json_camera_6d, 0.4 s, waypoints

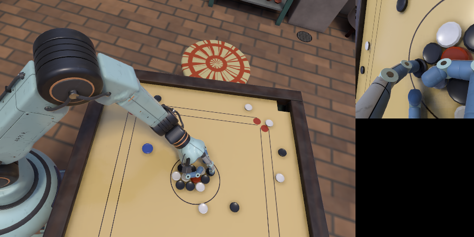R 110 177 814, 62 68 38, -59 9 80, 10, tips 0 0 147, 17 9 109, -16 10 108. Base. Camera 800, 8 -49 -87
{"arm": {"position": [0.110, 0.177, 0.814], "rotation": [-0.514, 0.724, -0.459, -0.590, 0.089, 0.802], "gripper": 0.010, "thumb": [0.000, 0.000, 0.147], "index": [0.017, 0.009, 0.109], "middle": [-0.016, 0.010, 0.108]}, "base": [0.000, 0.000, 0.000]}

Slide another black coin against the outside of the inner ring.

{"arm": {"position": [0.113, 0.171, 0.805], "rotation": [-0.516, 0.723, -0.460, -0.591, 0.089, 0.802], "gripper": 0.010, "thumb": [0.000, 0.001, 0.146], "index": [0.017, 0.010, 0.109], "middle": [-0.017, 0.009, 0.109]}, "base": [0.000, 0.000, 0.000]}
